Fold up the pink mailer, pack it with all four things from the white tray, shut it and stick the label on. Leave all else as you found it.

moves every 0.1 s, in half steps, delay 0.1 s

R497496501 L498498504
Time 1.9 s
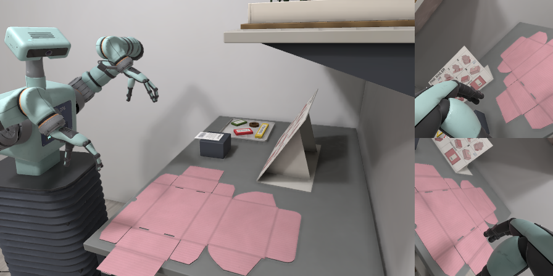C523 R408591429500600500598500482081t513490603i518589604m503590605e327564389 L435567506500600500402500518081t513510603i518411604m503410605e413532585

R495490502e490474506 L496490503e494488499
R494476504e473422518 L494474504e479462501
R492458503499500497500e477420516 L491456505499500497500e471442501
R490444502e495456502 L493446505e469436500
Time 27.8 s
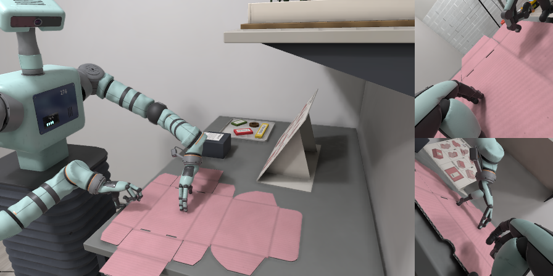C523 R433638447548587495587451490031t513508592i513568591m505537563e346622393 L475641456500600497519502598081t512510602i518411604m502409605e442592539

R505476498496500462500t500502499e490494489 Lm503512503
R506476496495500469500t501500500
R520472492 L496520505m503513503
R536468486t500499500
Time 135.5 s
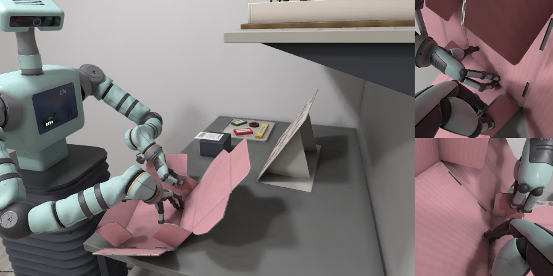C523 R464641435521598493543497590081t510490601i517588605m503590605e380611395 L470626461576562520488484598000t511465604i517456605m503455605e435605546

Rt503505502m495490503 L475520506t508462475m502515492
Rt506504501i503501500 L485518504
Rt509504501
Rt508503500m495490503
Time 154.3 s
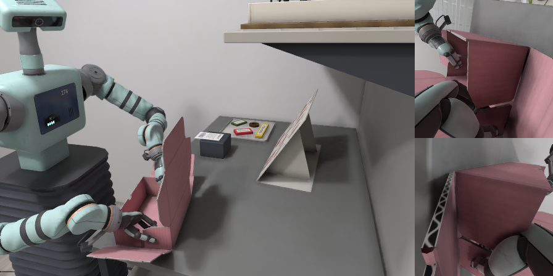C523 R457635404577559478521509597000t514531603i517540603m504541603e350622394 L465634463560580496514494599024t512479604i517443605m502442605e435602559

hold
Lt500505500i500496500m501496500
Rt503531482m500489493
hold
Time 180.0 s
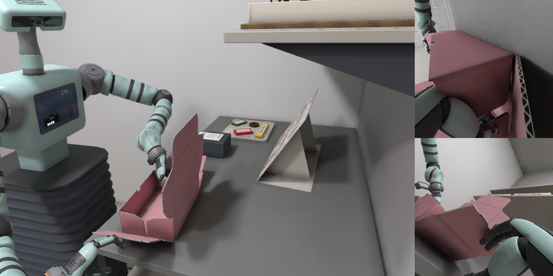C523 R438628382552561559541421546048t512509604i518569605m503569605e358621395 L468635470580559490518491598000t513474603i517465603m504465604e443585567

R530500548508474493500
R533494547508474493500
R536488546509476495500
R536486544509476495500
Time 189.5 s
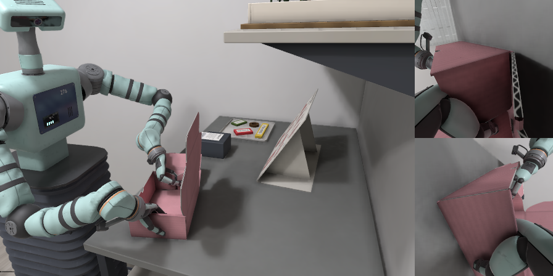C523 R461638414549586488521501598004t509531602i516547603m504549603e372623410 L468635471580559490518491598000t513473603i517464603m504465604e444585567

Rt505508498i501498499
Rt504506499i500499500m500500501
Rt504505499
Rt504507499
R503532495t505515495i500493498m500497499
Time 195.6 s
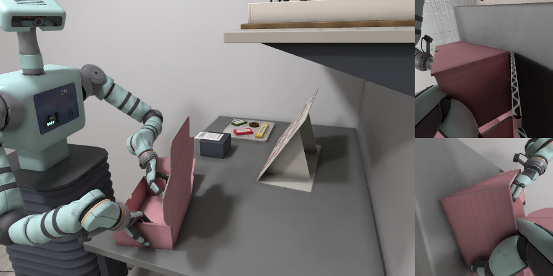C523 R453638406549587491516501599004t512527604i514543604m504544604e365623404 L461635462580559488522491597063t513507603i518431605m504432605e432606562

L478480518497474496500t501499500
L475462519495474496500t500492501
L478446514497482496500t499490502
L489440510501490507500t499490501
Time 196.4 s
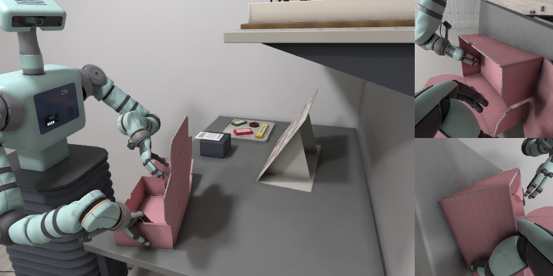C523 R453638406549586491515501599004t511528604i514544604m504545605e365623404 L456617468571570503505491599051t513494605i518430605m504431605e429610558

L510482516492502534500
L511492519488502534500
L511494519488502534500
L511494519488502534500
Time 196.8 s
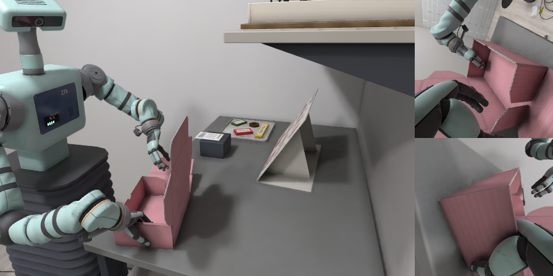C523 R453638406549587491515501599004t511528604i514544604m504544605e365623404 L458614472551586496509499600048t513491604i518430605m504431605e433605561

L511494519487502532500
L511496519487504532500
L510496516488504534500
L512496517488502534500
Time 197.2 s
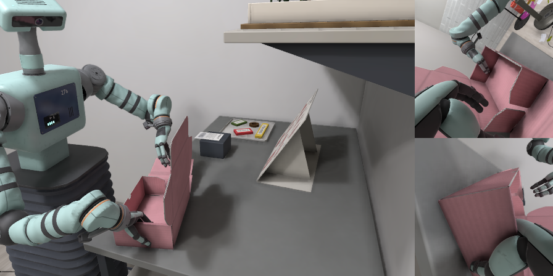C523 R453638406549586491515501599004t511528604i514544604m504544605e365623404 L460614476527595486510511599048t513491604i518430605m504431605e433603568

L512496517487502532500
L511496523486500529500
L508498530484496524500
L503504544482486514500
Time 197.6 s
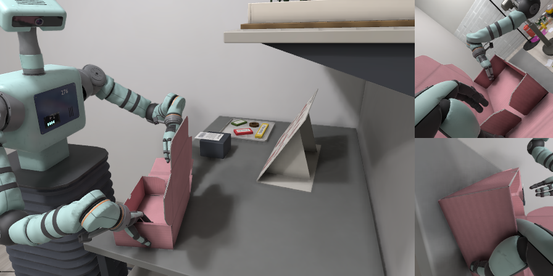C523 R453638406549587491515501599004t511528604i514544604m504544605e365623404 L461613480505597476506524597048t513491604i518430605m504431605e432602572

Rt501524490i502486494 L499508557480478506500
L496508564479474499500e421542558
L497510567477472498500e411542551
Ri499490495m500494497 L497510565479472499500e409538545
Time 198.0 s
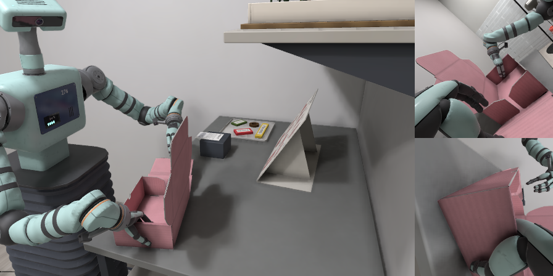C523 R453638406550586491515501599004t511528604i518544605m504545605e365623404 L461615493507592461489540591048t513491604i518430605m504431605e419608583

R498506499501500498500 L497510563479474497500
L496506540486482498500
L498502514
Rt502523490i500488495m501494498
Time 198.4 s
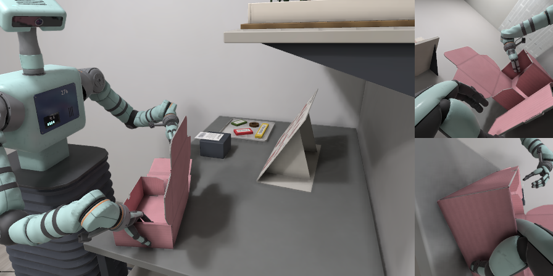C523 R453638406549586491516501599004t511528604i517544605m503545605e365624404 L461617504516586451476551582048t513491604i518430605m504431605e401615591

hold
hold
Rt502523490i497491496m500493497
hold
L498496495
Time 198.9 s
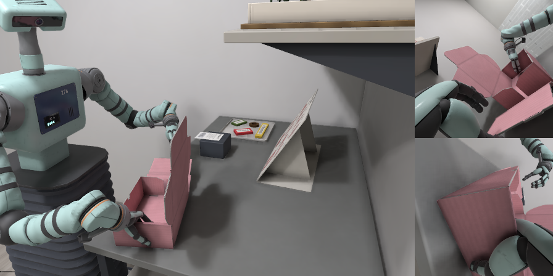C523 R453638406550586491516501599004t512528604i519544605m503545605e365624404 L461617504516586451476551582048t513491604i518430605m504431605e401615591

Ri499489495m501494497
hold
L498498499
hold
Rt503524490i497491496 L497510510494500499500
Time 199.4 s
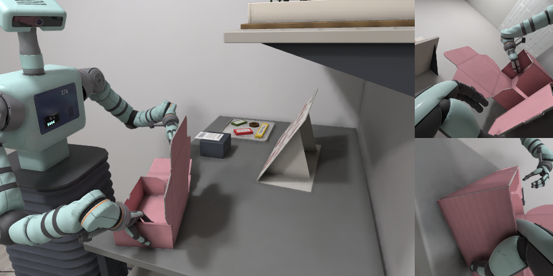C523 R453638406550586491516501599004t512528604i520544605m503545605e365624404 L461617503516586451476551583048t513491604i518430605m504431605e401615591

L493540537482500496500
L491566551475500492500
Rt503523490i499488495m501493497 L491580538478498494500e420540473
L494570513487498496500
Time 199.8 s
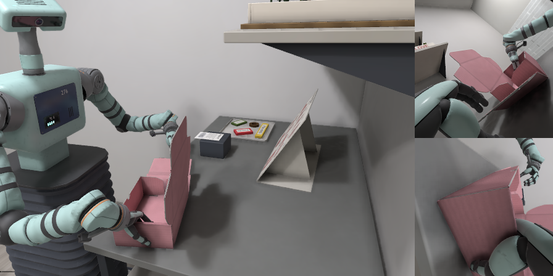C523 R453638406550586491516501599004t512528604i518545605m503546605e365624404 L460627511518578440478563575048t513491604i518430605m504431605e389619591

L494538484493500497500
R499506497 L494506466492500498500
L494490462482500496500
L494482462479502492500
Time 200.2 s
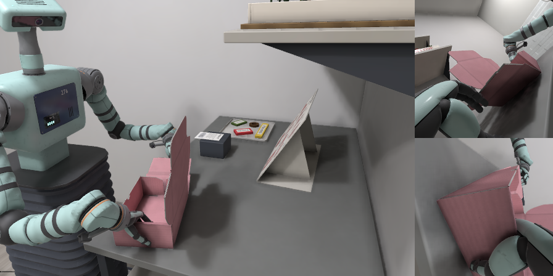C523 R453638406550586491516501599004t512528604i520544605m504545605e365624404 L459634507520572433479570568048t513491604i518430605m504431605e382625584

L496470458489504495500
L495460455496506498500
L495458455494510499500
L497458456492514498500
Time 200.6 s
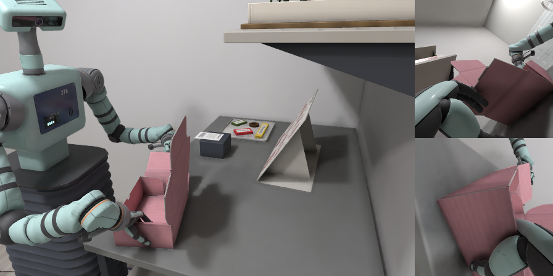C523 R453638406550586491516501599004t512528604i520544605m504546605e365624404 L458627498520565427484576563048t513491604i518430605m504431605e384627578

Rt504523490i497489495m500492496 L496460454492514498500
L495464451496514500500
L494468448500514500500
Ri499488495m501493497 L494470448503514499500
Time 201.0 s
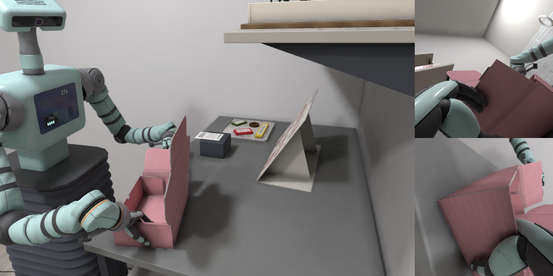C523 R453638406550586491516501599004t512528604i518545605m503545605e365624404 L457620487512562422491579561048t513491604i518430605m504431605e392627574

L495472446504516500500m500499500
L495476446506514501500
L495482451509512500500
L495486455512510499500
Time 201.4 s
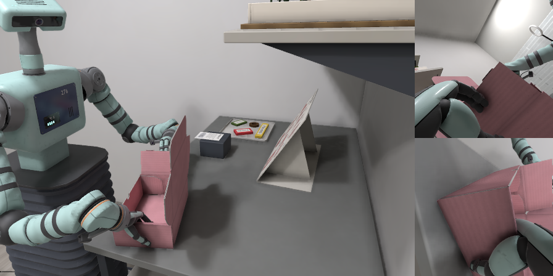C523 R453638406550586492515501599004t512529604i519545605m503546605e365623404 L456615476504565424497576565048t513491604i518431605m504430605e403625570

L496490458513508500500
L497496461518508500500e542482478
L496504467525510499500i500498500e549474481
L498508472532510498500e553468488
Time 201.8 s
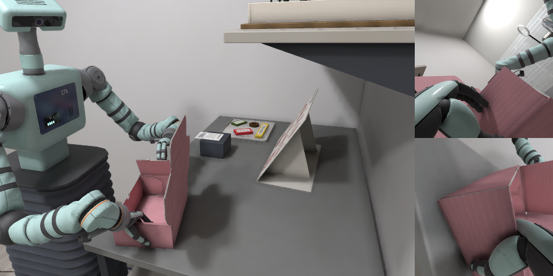C523 R453638406550586492515501599004t512528604i519545605m503546605e365624404 L455614467498574432502568573047t513491604i518432605m504430605e412621566

L499510479532506498500i500497500e552466489
L498512481532504498500e547466489
L499512484535502497500e543466485
L500514487535500497500e539466483
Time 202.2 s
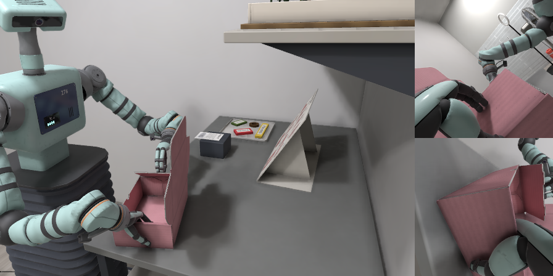C523 R453638406550586491516501599004t512528604i519544605m503546605e365624404 L455617464497588453507548588049t513491604i518429605m504430605e424614563

L499516488533500496500m500501500
L500512491528500498500i500501500
L503506495516498499500
L501500498m500502500
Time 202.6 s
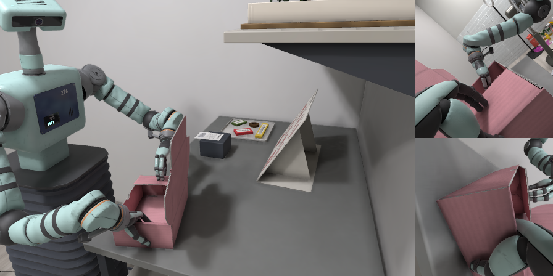C523 R453638406550586491516501599004t512528604i519544605m503546605e365624404 L456620462499596473507527596049t513491604i518429605m504429605e432607559

Li500501500
Rt505524490i498488494m501492496
Lm500502500
L498502499503500499500
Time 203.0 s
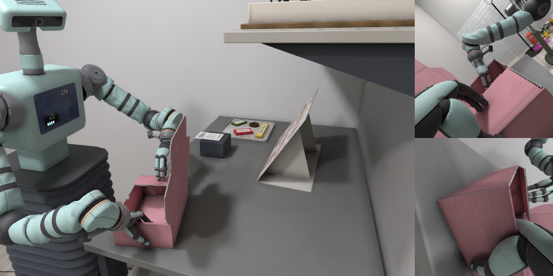C523 R453638406550586491516501599004t513528604i519544605m504545605e365624404 L456621462499596474507526596048t513491604i518430605m504429605e432606559

L497508496507498499500m499503500
L498514495513498500500
L505520494521498499500
L512524494525500499500m500502500
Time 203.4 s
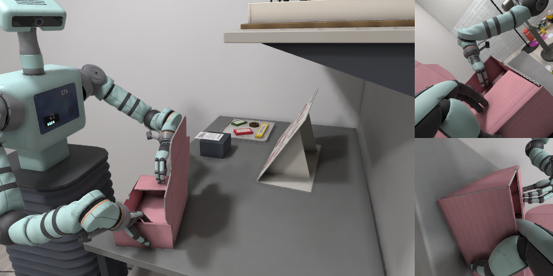C523 R453638406550586491516501599004t513528604i519544605m504545605e365624404 L456623462499598481506519598048t513491604i518430605m503431605e433605558

L514524494528500498500
L513526495523500498500
L513528500514500498500
L510524503
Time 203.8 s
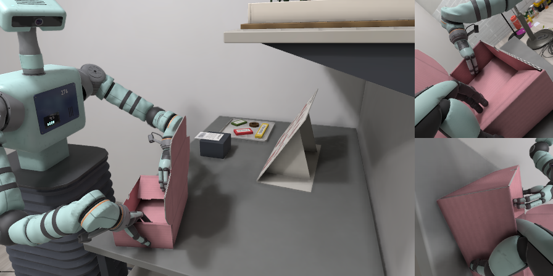C523 R453638406550586491516501599004t513529604i519544605m504545605e365624404 L459629461500600498506502600047t513491604i518430605m503432605e438600552

L505514503m500500501
hold
hold
L497502501500502487500t500498500i500502500
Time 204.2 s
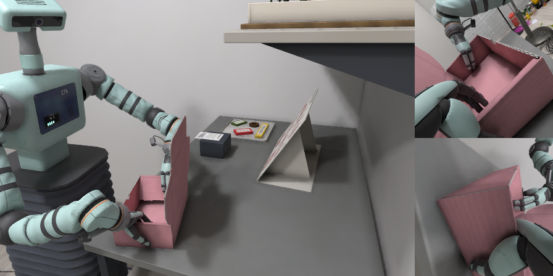C523 R453638406550586491516501599004t513528604i519544605m504545605e365624404 L460632462501600499506501600047t513491604i518430605m503431605e437601551

L496508505497504474500t500493500i500507500
L497512507497504470500t500496500i500505500m500501500
L499512506498504468500t500494500m500503500
Rt506524489 L502508505498502468500m500503499
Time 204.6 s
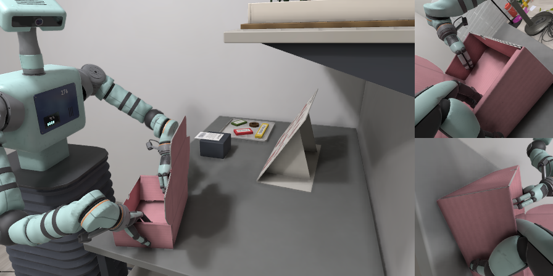C523 R453638406550586491516501599004t513528604i519544605m504545605e365624404 L460634463519598498509501600041t513487604i518434605m503432606e435603554

L505506504496500467500t500494499i500504500m500505499
L505506503496500467500t500495499i500505500m500504499e475526510
L505508503497500470500t500496499m500504500
L503510504499500479500t500496500i500505500m500504500
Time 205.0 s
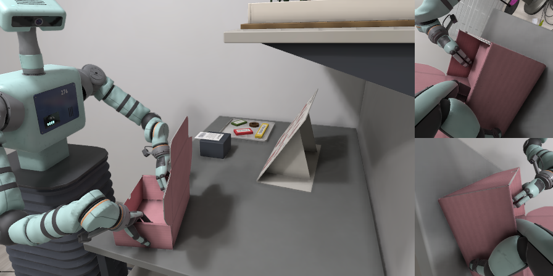C523 R453638406550586491516501599004t513528604i519544605m504545605e365624404 L462635463542591495510501600030t513480604i518438605m503437605e431608557

L502512501501498489500t500495499i500505499m500504500
L502518501503498493500t500494499i500506499
L503522504504498495500t500494499i500506499m500503499
L504524506504498495500t501494499i500506500
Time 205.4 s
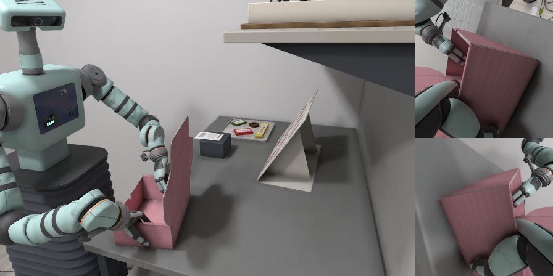C523 R453638406550586491516502599004t513528604i519544605m504545605e365623405 L462637463550586496509500600023t513476603i518440604m503441604e428611557

L505526507504498495500t501493499m500503500
L505516507501500498500t501493498i500507499
L507508508498502499500t502492498i500508499
L508506506t502491498i500509499m501504500
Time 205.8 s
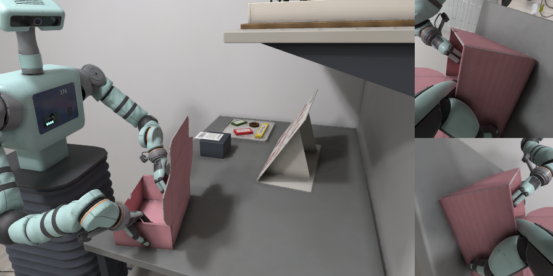C523 R453638406550586491516502599004t514528604i519544605m504545605e365623405 L462637463552585494509501600022t512475603i517440604m503441604e427611558

L506506505502500501500t502490497i501509499m501504499
L505508504t501490497i500510498m501505499
Lt501489497i500511498
Lt501488496i500512497m500506498
Lt501487496
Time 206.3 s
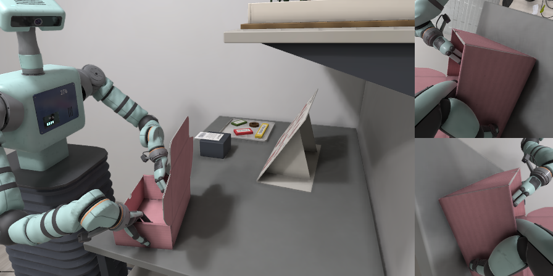C523 R453638406550586490516502599004t514528604i519544605m504545605e365624405 L462637463552585493510502599021t513474603i517440604m503441605e427611559

Lt502486495i500513497
Lt502485495
Lt502484494i500514497m501506498
Lt502483494m501507498
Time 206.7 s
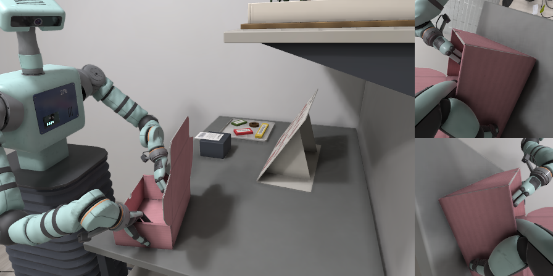C523 R453638406550586490516502599004t514528604i519544605m504545605e365624405 L462637463552585493510501599020t513474603i517441604m503441604e427611559

hold
Lt502482493i500516496
Lt502481492m500508498
Lt502480492i500517496
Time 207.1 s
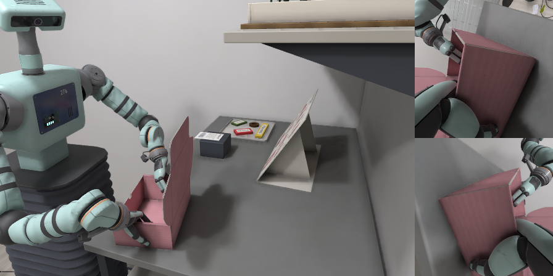C523 R453638406550586490516502599004t514528604i519544605m504545605e365624405 L462637464552585493510502599020t513474603i517441604m504442604e427611559

Lt502479491i500517495
hold
Lt503475489i500518495m501510498
Lt503474489i500517495
